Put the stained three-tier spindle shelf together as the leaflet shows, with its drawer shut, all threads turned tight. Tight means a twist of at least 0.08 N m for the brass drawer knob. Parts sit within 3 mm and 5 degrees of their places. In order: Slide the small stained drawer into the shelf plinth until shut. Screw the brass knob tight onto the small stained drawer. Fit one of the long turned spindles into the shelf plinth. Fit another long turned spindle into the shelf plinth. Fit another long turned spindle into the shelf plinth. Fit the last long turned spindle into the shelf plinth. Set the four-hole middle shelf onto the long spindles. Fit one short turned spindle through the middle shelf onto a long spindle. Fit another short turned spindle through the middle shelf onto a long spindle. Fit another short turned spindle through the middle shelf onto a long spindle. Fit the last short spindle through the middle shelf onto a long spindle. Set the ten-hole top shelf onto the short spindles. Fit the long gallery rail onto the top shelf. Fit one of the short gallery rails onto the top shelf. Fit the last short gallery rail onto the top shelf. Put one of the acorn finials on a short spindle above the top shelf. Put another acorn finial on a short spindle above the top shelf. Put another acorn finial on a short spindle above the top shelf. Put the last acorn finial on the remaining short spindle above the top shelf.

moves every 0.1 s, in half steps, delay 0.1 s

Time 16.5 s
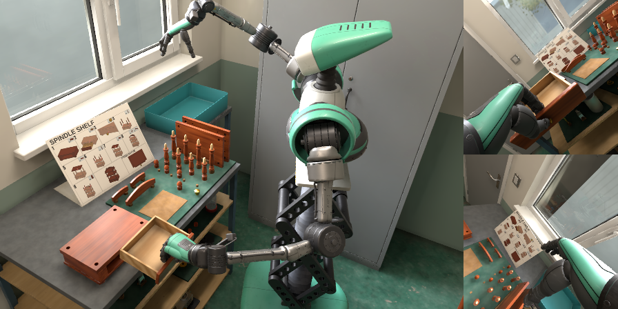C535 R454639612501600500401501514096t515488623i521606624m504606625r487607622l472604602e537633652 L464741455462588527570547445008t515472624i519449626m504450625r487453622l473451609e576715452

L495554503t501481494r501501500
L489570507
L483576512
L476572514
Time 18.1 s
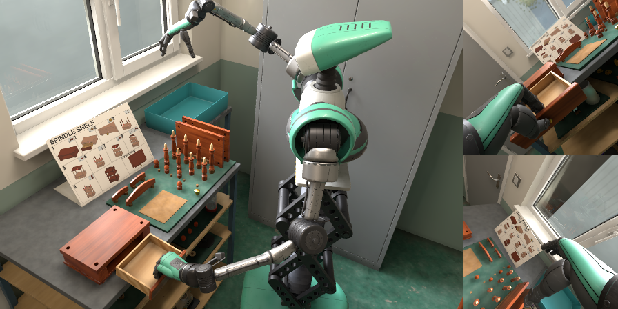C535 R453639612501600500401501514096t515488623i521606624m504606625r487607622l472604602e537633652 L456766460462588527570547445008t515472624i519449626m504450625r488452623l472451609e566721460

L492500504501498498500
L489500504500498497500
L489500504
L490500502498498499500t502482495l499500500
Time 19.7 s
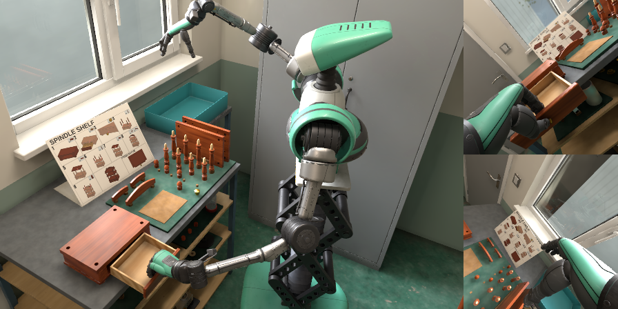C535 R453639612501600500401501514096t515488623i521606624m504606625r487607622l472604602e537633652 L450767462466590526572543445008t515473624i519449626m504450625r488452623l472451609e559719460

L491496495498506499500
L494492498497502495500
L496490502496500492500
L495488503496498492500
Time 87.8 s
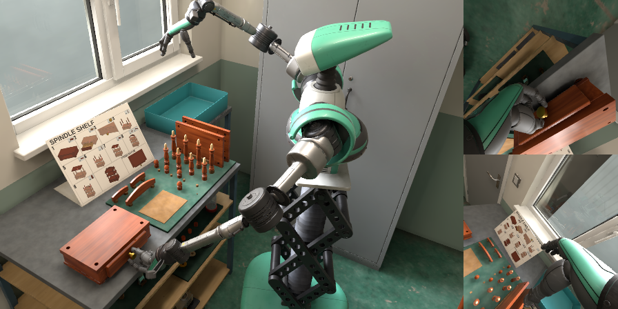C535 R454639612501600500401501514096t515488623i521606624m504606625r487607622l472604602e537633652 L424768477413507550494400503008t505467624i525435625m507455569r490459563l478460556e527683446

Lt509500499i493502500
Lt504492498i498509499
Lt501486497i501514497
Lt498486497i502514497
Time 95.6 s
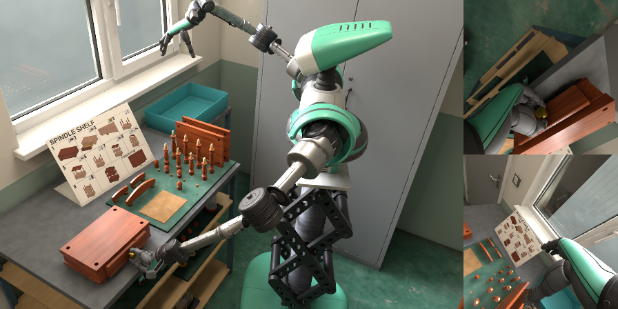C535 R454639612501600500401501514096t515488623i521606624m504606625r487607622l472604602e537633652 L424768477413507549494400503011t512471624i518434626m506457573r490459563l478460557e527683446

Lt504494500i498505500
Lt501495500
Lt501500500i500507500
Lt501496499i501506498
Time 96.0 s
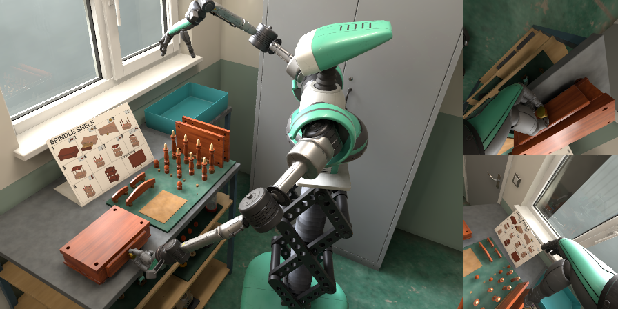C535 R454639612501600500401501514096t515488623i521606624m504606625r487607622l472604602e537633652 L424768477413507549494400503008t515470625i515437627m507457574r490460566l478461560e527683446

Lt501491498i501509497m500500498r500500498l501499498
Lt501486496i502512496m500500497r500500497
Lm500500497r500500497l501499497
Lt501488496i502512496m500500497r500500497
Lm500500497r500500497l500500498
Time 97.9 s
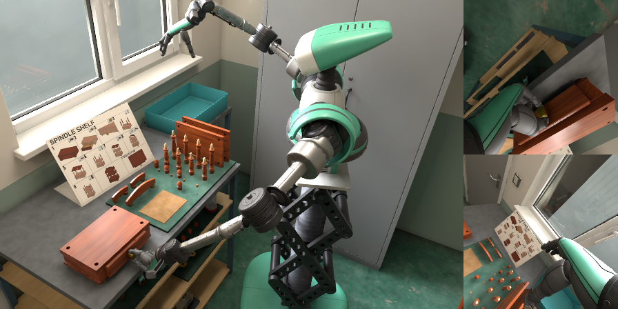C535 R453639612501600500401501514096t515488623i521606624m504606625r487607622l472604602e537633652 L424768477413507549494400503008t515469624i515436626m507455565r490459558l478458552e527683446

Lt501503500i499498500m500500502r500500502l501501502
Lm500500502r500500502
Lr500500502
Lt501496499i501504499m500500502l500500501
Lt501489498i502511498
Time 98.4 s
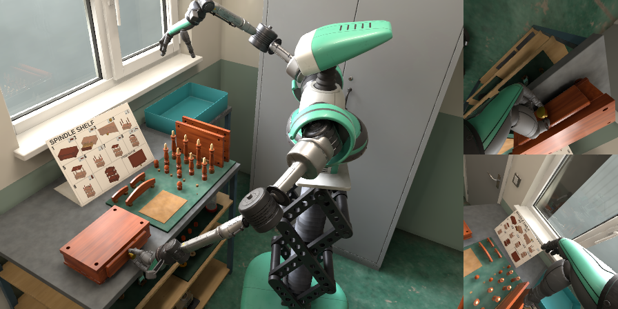C535 R454639612501600500401501514096t515488623i521606624m504606625r487607622l472604602e537633652 L424768477413507549494400503013t516472624i515433626m507456568r490459561l479459554e527683446

Lt501484497i502515497r500500501l500500501
Lt498486497i502515497
Lt497487497m500500501
Lt497486496i503514496
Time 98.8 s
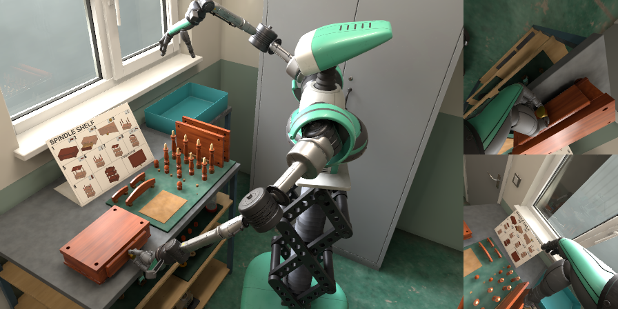C535 R454639612501600500401501514096t515488623i521606624m504606625r487607622l472604602e537633652 L424768477413507549494400503006t516468624i515438626m507456569r490459562l478459555e527683446

hold
Lt498485496i504515495l500500501
Lt499484496i504515495r500500501
Lt499483497
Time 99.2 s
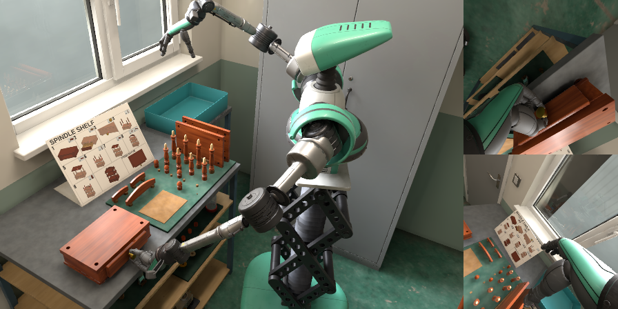C535 R453639612501600500401501514096t515488623i521606624m504606625r487607622l472604602e537633652 L424768477413507549494400503005t512467624i518438626m507456570r490459562l478459556e527683446

Lt500483497i501515495
Li499516495
Lt496497500i503504500
Lt495499500i504501500
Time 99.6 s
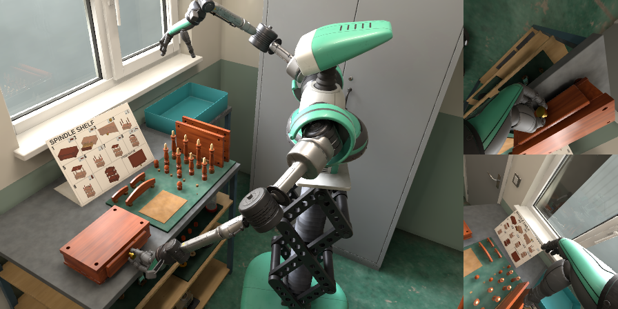C535 R454639612501600500401501514096t515488623i521606624m504606625r487607622l472604602e537633652 L424767477413507549494400503002t506464625i525440626m507456570r490459563l478459556e527683446

Lt495500499i504499499
Lt499502499i501497499
Lt505506500i495494500
Lt511507500i489493500m500500501
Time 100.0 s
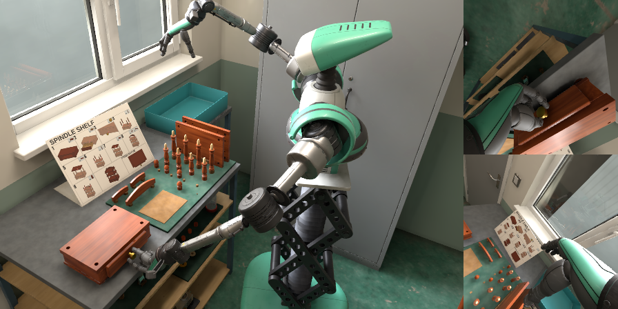C535 R453639612501600500401501514096t515488623i521606624m504606625r487607622l472604602e537633652 L424768477413507550494400503002t501465624i529440625m507456570r490459563l478459556e527683446

Lt513506500i487495500
Lt511501500i492500500
Lt505494499i497507499
Lt502487497i501514497
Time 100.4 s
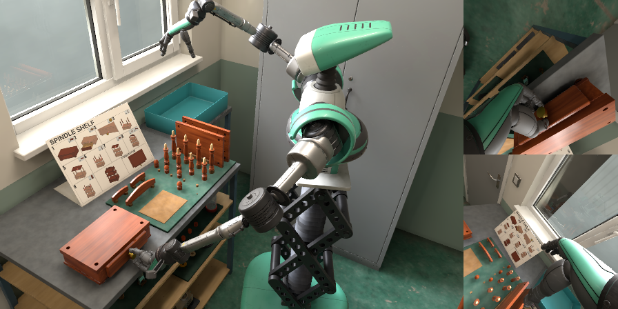C535 R454639612501600500401501514096t515488623i521606624m504606625r487607622l472604602e537633652 L424768477413507549494400503011t515471624i515434626m507456571r490459563l478459556e527683446

Lt501485496i502515496
Lt498487496
Lt498487496i503514496
Lt497486496
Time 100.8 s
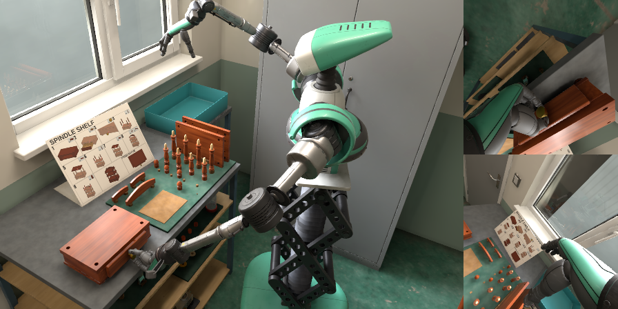C535 R453639612501600500401501514096t515488623i521606624m504606625r487607622l472604602e537633652 L424768477413507549494400503006t515467624i516438625m507456571r490459563l478459556e527683446

Li504515496
Lt497485497i504515496
Lt498484497i504515496
Lt498483497i502515496
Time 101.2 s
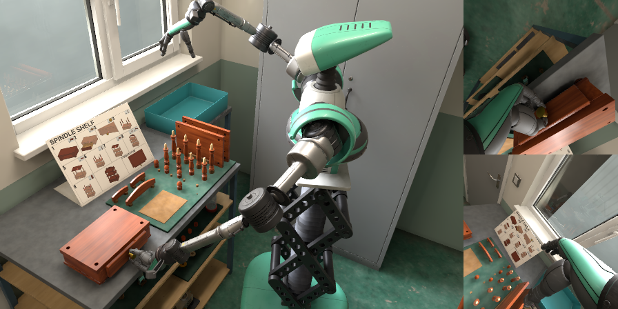C535 R454639612501600500401501513096t515488623i521606624m504606625r487607622l472604602e537633652 L424767477413507549494400503005t510467625i522439626m507456571r490459563l478459556e527683446

Li500516495
Lt502483497
Lt502490498i499510497
Lt498496499i502503499
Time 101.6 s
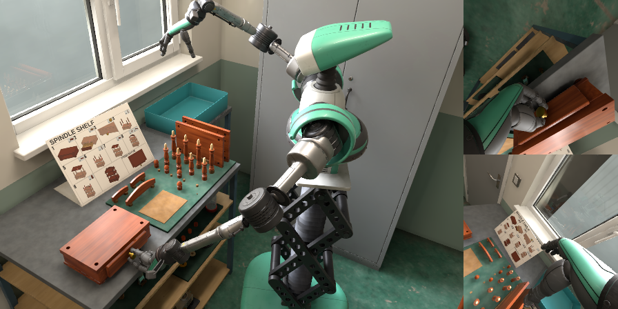C535 R454639612501600500401501513096t515488623i521606624m504606625r487607622l472604602e537633652 L424767477413507549494400503001t505465625i526441626m507456571r490459563l478459556e527683446

Lt494500499i504499499
Lt496501499i502498499
Lt502504500i497495500
Lt509507500i491493500
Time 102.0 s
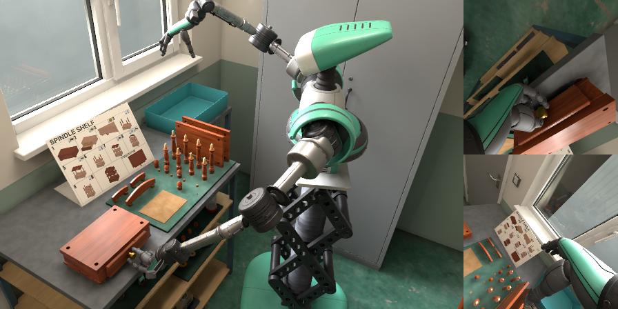C535 R453639612501600500401501514096t515488623i521606624m504606625r487607622l472604602e537633652 L424768477413507550494400503004t501466624i528439625m507456571r490459563l478459556e527683446

Lt512507500i488494500
Lt499499500i501501500
Lt501500500i499500500m500500502r500500501
Lt505502500i496499500m499501503r500501503l501501503
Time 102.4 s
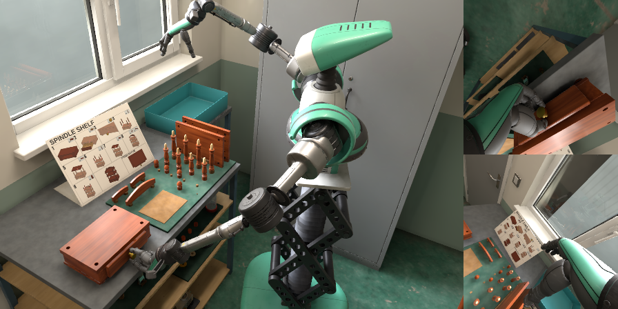C535 R454639612501600500401501514096t515488623i521606624m504606625r487607622l472604602e537633652 L424768477413507549494400503009t507469625i522435626m507456571r490459563l478459556e527683446

Lt506504500m499501503
Lt506493500i496502500
Lt502494500i498504500
Lt502494500i500505500
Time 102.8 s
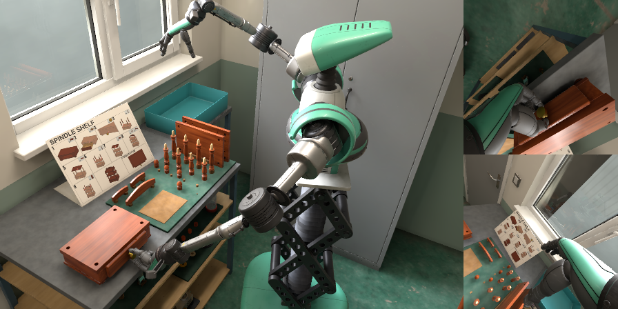C535 R454639612501600500401501514096t515488623i521606624m504606625r487607622l472604602e537633652 L424767477413507549494400503008t514468625i515435626m506457574r490460565l479460559e527683446

Lt501497499i500502499
Lt502492498i501506498m500500499l500500499
Lt502488496i501510497m500500497r500500497l500500497
Lt502487496i502511497
Li501511497m500500497r500500497l501500497
Lm500500497r500500497l501499498
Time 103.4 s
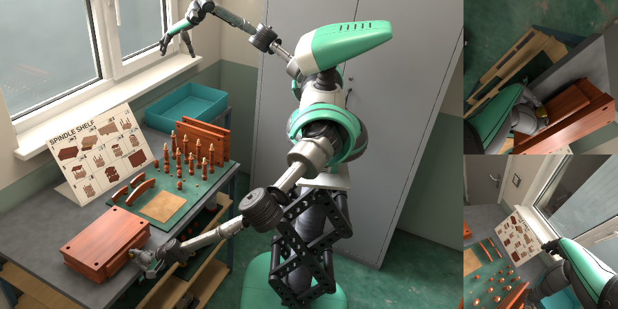C535 R454639612501600500401501514096t515488623i521606624m504606625r487607622l472604602e537633652 L424767477413507550494400503006t514467624i516436625m506457572r491460563l479460557e527683446

Lm500500497l500499498
Lm500500497r499500497l500500498
hold
Lm500500497r500499497l500499498
hold
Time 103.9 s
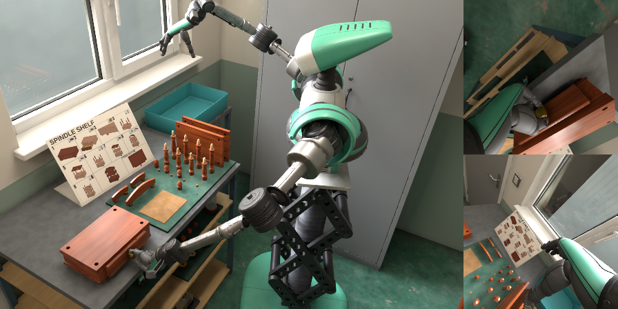C535 R454639612501600500401501514096t515488623i521606624m504606625r487607622l472604602e537633652 L424767477413507549494400503006t514467624i515437625m506456567r490460559l479460553e527683446

Lm500500497l500499498
Lt501488497r500499499
hold
Lt501488496m500499499r499499499
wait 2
Lt501493498i501507498m500501501r500500501l500500501
L500500500t500504500i500496500m500501503r500501502
Lt500505500i500495500r500501503l501501502
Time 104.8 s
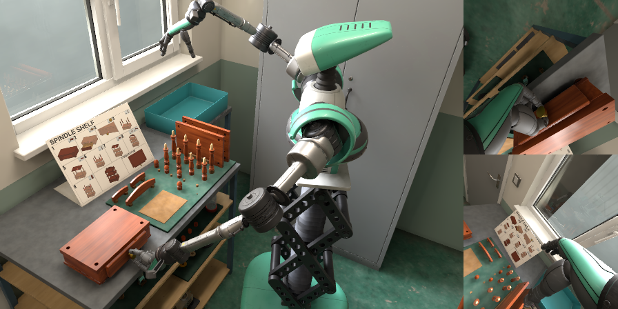C535 R454639612501600500401501514096t515488623i521606624m504606625r487607622l472604602e537633652 L424768477413507549494400503006t514468624i515437625m506456564r490458557l478459552e527683446

Lm500500503l501501502
Lt501502500i499498500r500500502
Lm500500502r500500502l500500502
Lt502499500i500501500m500500502
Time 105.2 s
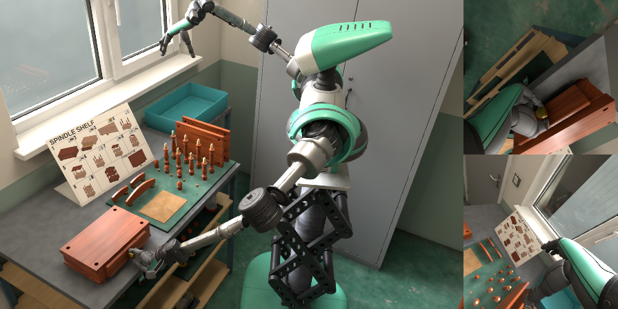C535 R454639612501600500401501514096t515488623i521606624m504606625r487607622l472604602e537633652 L424768477413507549494400503013t514472624i515432625m506457568r490459560l479460554e527683446

Lt501495500i501505500
Lt501488498i502512498r500500501
Lt501484497i502516497m500500501
Lt498486497i502514497l501500501
Lt497487496i502513496r500500501
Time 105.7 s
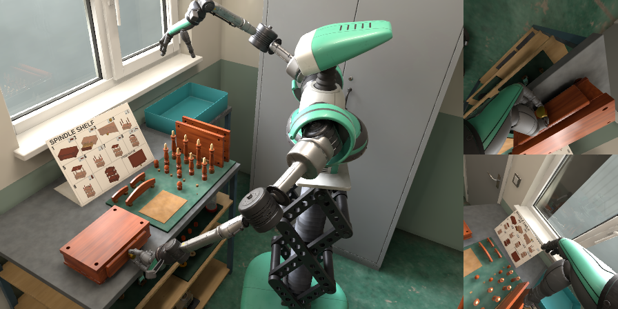C535 R454639612501600500401501514096t515488623i521606624m504606625r487607622l472604602e537633652 L424767477413507549494400503006t515467624i516437625m506457569r490459562l478459555e527683446

Lt497486496i503514495m500499501
Lt497486496i503514495
Lt498485496i504514495
Lt498484497i504515496
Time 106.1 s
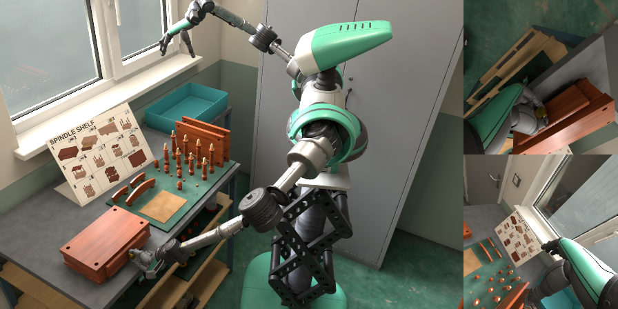C535 R454639612501600500401501513096t515488623i521606624m504606625r487607622l472604602e537633652 L424767477413507549494400503005t512467624i518437625m506456570r490459562l479460556e527683446

Lt498483497
Lt499483497i501515496
Lt501483497i499516495
Lt504488498i499511496
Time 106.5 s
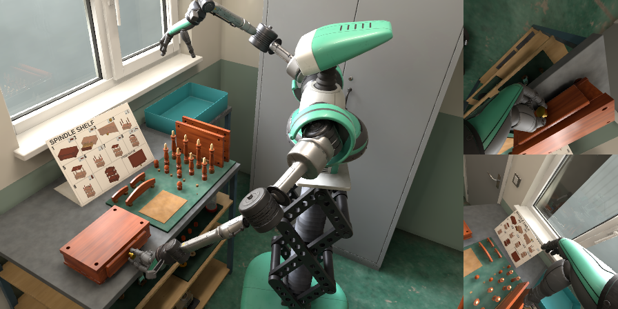C535 R454639612501600500401501514096t515488623i521606624m504606625r487607622l472604602e537633652 L424767477413507549494400503002t505464625i525440626m506456570r490459562l479460556e527683446

Lt500493499i500505498
Lt495499499i503500499
Lt495500499i504498500
Lt500503499i500496500
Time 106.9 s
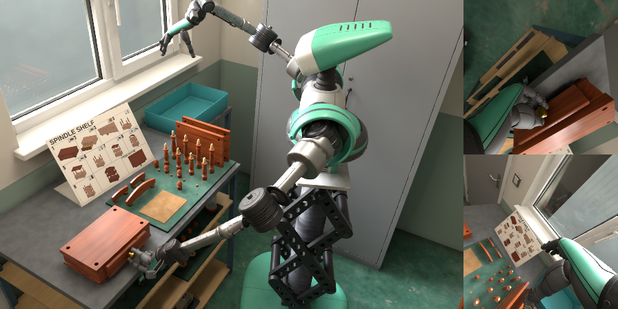C535 R454639612501600500401501514096t515488623i521606624m504606625r487607622l472604602e537633652 L424768477413507550494400503000t501464625i528441625m506456570r490459562l479460556e527683446

Lt507507500i494493500
Lt512508500i489493500
Lt512506500i489495500
Lt500499500i500501500m500500501
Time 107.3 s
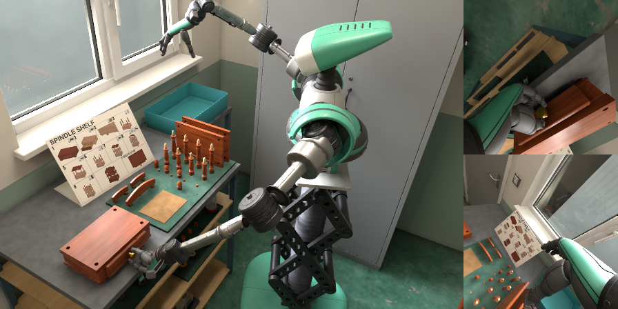C535 R454639612501600500401501514096t515488623i521606624m504606625r487607622l472604602e537633652 L424768477413507550494400503011t509470624i520433625m506456570r490459562l479460556e527683446

Lt504502500i497501500m500501504r500500502l500500502
Lt504503500i497501500
Lt506506500i496498500r500500502
Lt503507500i498497500r500500502l500501501
